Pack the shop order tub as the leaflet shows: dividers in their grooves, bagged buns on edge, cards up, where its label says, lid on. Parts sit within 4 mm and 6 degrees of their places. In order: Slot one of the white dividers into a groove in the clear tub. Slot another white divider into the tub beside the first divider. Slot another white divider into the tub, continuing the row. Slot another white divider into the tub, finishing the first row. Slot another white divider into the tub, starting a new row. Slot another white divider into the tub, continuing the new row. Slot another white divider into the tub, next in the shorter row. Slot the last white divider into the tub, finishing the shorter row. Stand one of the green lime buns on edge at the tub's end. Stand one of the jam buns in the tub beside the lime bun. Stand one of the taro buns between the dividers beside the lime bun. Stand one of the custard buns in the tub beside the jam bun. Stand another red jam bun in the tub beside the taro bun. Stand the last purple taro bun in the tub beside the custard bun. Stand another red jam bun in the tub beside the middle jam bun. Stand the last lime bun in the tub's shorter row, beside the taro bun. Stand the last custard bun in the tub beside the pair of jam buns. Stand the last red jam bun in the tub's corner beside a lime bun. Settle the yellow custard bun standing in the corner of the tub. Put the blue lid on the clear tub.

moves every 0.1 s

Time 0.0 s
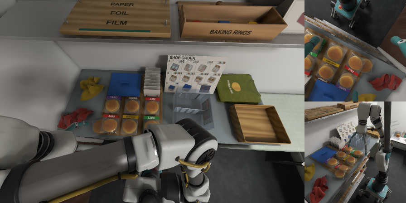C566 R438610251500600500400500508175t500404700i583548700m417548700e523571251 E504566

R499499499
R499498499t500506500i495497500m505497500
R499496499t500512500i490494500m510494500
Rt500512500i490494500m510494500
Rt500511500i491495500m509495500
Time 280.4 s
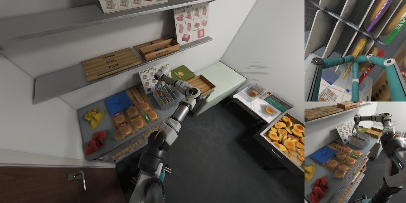C556 R523729441497600508409500459003t500491699i506504699m494504699e568640353 E432556

hold
hold
R500497498t500499500i502500500m498500500
R500495498t500495500i506503500m494502500
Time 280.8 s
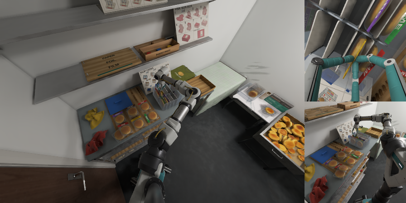C556 R523729441497600508409500459004t500490699i507504699m493505699e568640353 E432556

R500494498t500493501i508504501m493504501
R500490498t500494500
R500487498t500497500
R500482498
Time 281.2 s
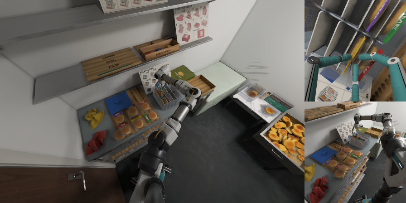C556 R524726441497600508409500459019t500484699i513508700m487508700e569640352 E432556

R500481498i501500500m499500500
R500486498
hold
hold
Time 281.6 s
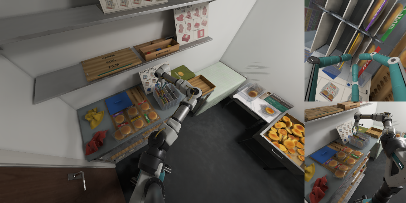C556 R524722441497600508409500459020t500484699i514508700m486508700e569639352 E432556

R500498499
hold
hold
R504502501
R509506504500499500500
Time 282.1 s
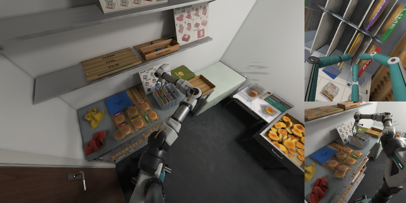C556 R524722441497600508409500459020t500484699i514508700m486508700e569639352 E432556

R510512505500498500500
R508516504
R504517502
R502516500
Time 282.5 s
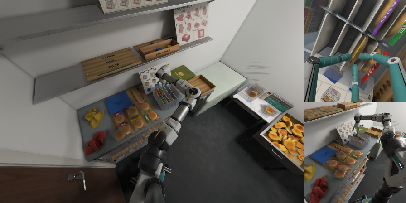C556 R527727443497600507410500457020t500484699i514508700m486508700e568640353 E432556

R500511499
hold
hold
hold
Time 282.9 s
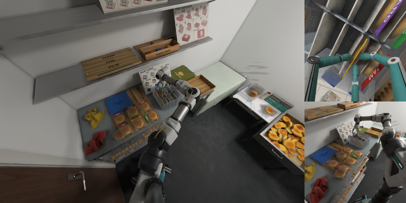C556 R527730443497600508410500457020t500484699i514508700m486508700e568640353 E432556

hold
Rt500505500i495498500m505497500
hold
R500498499t500505500i495497500m505497500
Ri498498499m503499499
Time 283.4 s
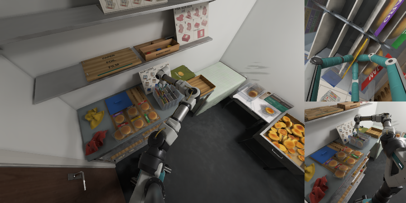C556 R527730443497600508410500457008t500489699i509505700m491505700e568640353 E432556

Rt500503499i496498498m504498498
Rt500501500i498499500m502499500
Rt500502499i497498499m503498499
hold
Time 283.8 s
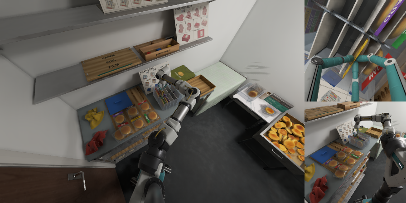C556 R527730443497600508410500457004t500490699i507504699m494504699e568640353 E432556

Rt500502499
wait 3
R500497498
R499495498
R497493498
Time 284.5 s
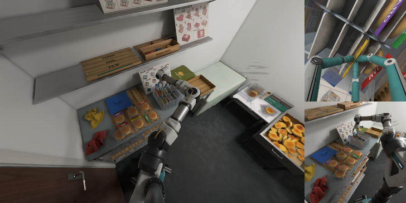C556 R527730443497600508410500457003t500491699i507504698m494504698e568640353 E432556

R496490498
R494489498
R494490498
R494492498
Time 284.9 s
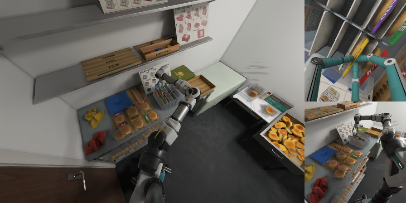C556 R525727443497600508410500457003t500491699i506504698m494504698e568640353 E432556

R494494498
hold
hold
R499498498
